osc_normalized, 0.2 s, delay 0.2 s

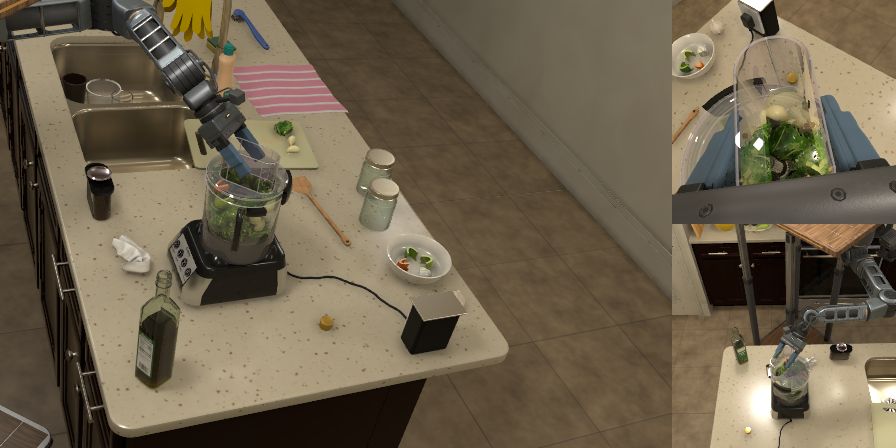R 457 -704 355, 3 -77 -64, -100 -4 1, 60. Camera -888 -1219 1355, 77 17 -61, 37 -91 21

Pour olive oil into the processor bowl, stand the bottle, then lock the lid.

[0.000, 0.014, -0.001, -0.010, 0.013, -0.057, -0.08]
